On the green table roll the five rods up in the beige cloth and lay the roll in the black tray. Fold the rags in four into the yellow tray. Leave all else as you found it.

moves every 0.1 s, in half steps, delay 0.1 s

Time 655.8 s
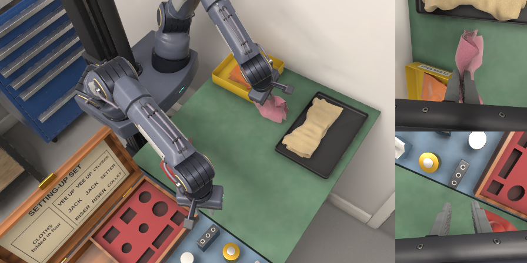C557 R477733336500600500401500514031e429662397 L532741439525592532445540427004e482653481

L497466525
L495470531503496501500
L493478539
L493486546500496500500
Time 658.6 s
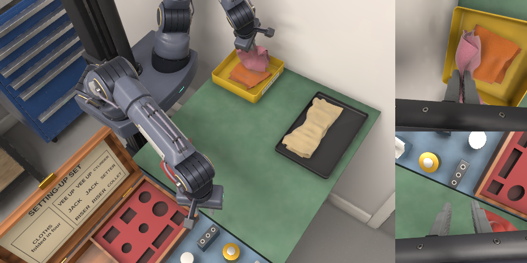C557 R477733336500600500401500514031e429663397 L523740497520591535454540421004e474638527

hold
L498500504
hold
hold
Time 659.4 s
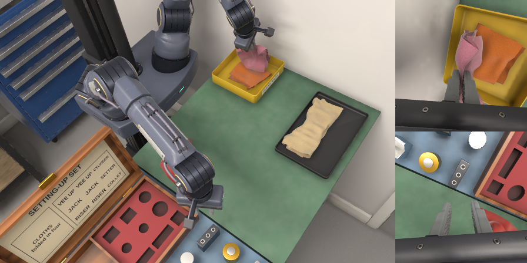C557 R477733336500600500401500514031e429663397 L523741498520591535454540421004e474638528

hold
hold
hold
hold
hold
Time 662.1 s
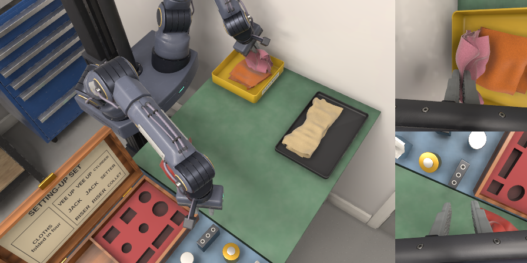C557 R477733336500600500401500514031e429663397 L526749502532587536441548435004e477639522

L485508486498500501500
L485506486
L486506488498500501500
L488506488498500501500
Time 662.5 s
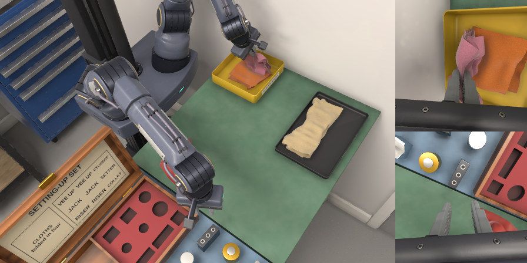C557 R477733336500600500401500514031e429663397 L524751498532588535441548435004e477639519

L490504492
L492502495
hold
hold
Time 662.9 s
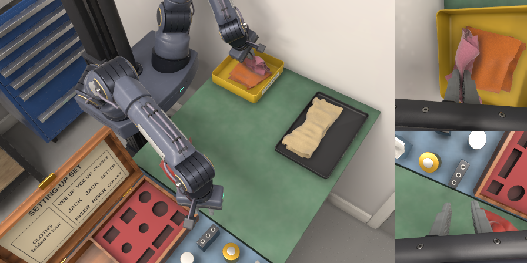C557 R477733336500600500401500514031e429663397 L522752497532588535441547435004e477639518

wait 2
L497500499
L495502496498500501500
L490504492
L488504488497500502500
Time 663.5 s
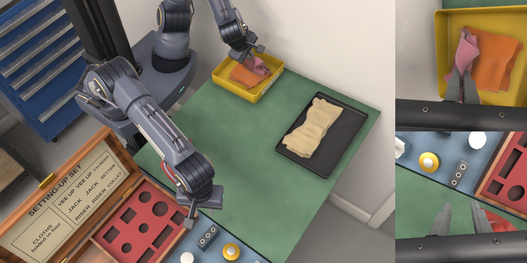C557 R477733336500600500401500514031e429663397 L521752496531589534441546434004e477639517

L485506486497500502500
L485508486496500505500
L485510486
L486510485495500503500
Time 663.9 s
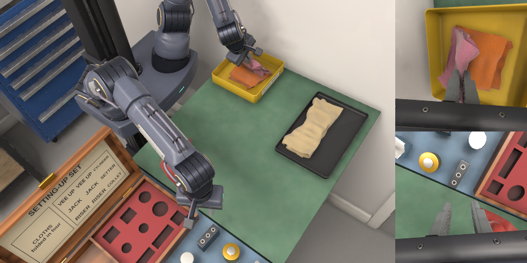C557 R477733336500600500401500514031e429663397 L519754493529590532439543433004e477639516

L487512487493500504500
L489514490492500507500
L489516490492500507500
L489516490492500507500
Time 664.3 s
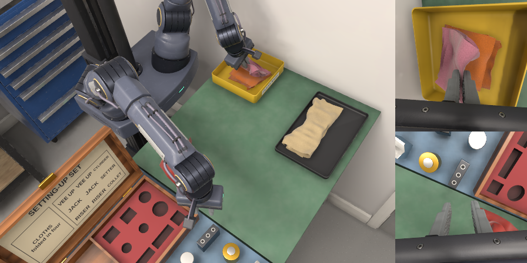C557 R477733336500600500401500514031e429663397 L517757490526592528438538431004e478640515

L489518490492502507500
L490518492492500507500
L491518494492500507500
L491516494491500508500
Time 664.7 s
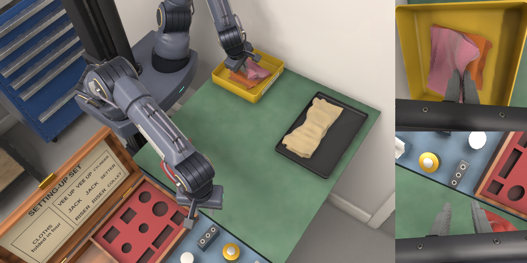C557 R477733336500600500401500514031e429663397 L515761488521595524436532430004e480640513

L492516495491500508500
L493516497491500508500
L493516497491500508500
L493514497492500507500
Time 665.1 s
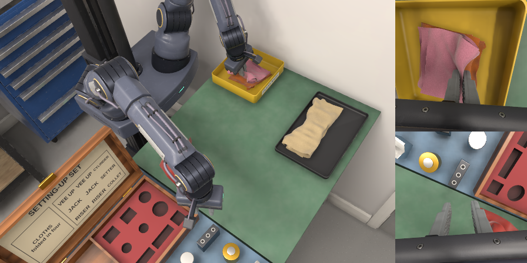C557 R477733336500600500401500514031e429663397 L514764487516597518435524428004e482641513

L495510499493500504500
L496506500495500503500
L498502501
hold
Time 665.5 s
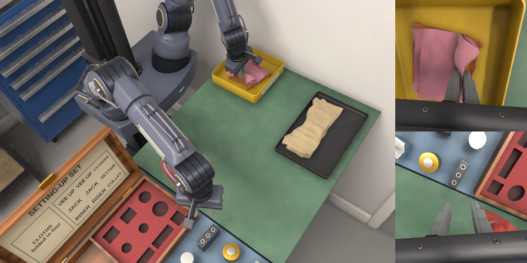C557 R477733336500600500401500514031e429663397 L513766486513598514434519427004e484642514

hold
L498502501498500501500
L498504501498500504500
L497506499494500506500
L497506499492500507510
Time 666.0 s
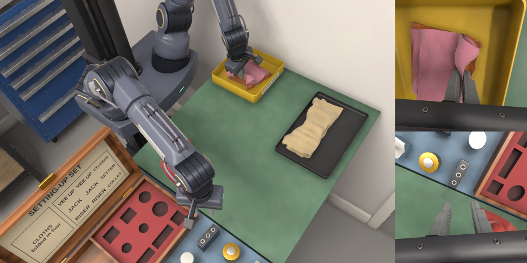C557 R477733336500600500401500514031e429663397 L513767486512598513434518427004e484642514

L496504498493502504504
L495502499495500503510
L493500497498500504500
L495500499498500504507
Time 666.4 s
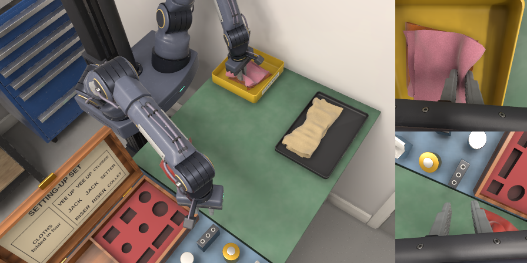C557 R477733336500600500401500514031e429663397 L512768486508599509433512426015e486643515

L495498496
L495498496498500501508
L495496496498500501500
L493496497498500501504
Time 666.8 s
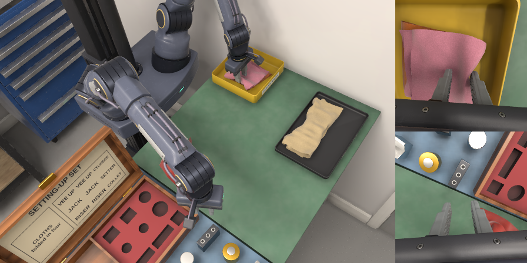C557 R477733336500600500401500514031e429663397 L511768484506600507433510426030e486643516

L493492497498500501500
L493488497498500501500
L495478496498500501500
L495472496497500502500
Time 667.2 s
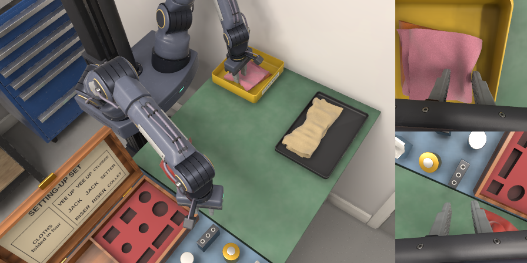C557 R477733336500600500401500514031e429663397 L511766484506600507433509426034e486642517

L497464495
L496460493498500501505
L497452488498500501500
L495452484497500502500
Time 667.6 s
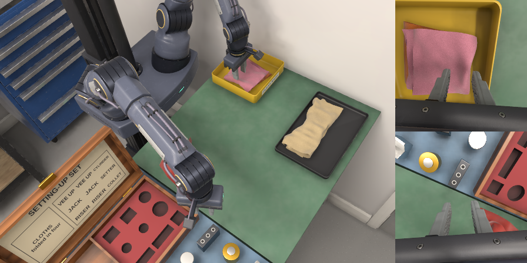C557 R477733336500600500401500514031e429663397 L510760482505600505433507426034e482641523

L493454474
L492462463499500503500
L489468446498500504500
L485474437
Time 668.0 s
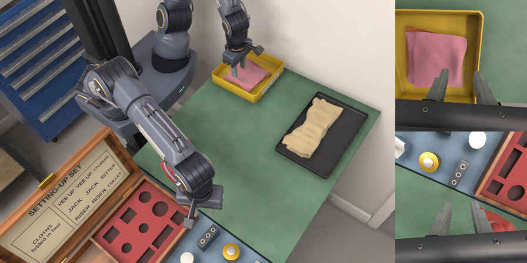C557 R477733336500600500401500514031e429663397 L509751477503600503433505426039e479640527

L482476431497500502500
L481478434497500502500
L483478438497500502500
L484480439497500502505
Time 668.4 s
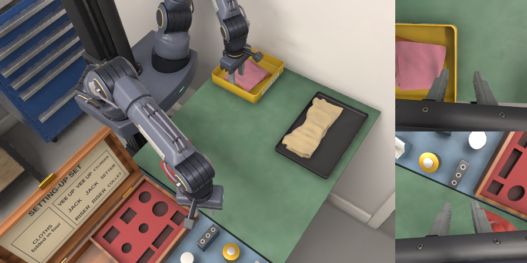C557 R477733336500600500401500514031e429663397 L506746463502600501433502426039e480640521

L488484453
L491490470
L494494487498500501500
hold
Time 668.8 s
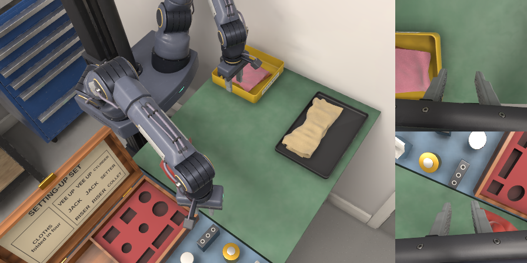C557 R477733336500600500401500514031e429662397 L503743453501600500433501426044e481641515

hold
hold
hold
hold
L496500498500496500500
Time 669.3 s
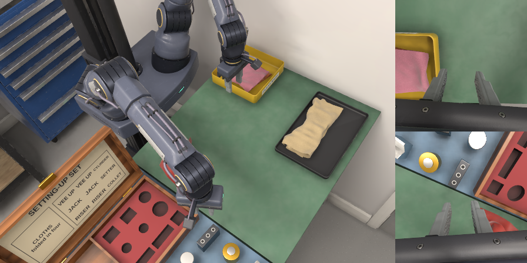C557 R477733336500600500401500514031e429662397 L503742453500600500433500426044e481641515

L491502494500490500500
L484502489500482500500
L478504483500474500497
L473506479500468500500
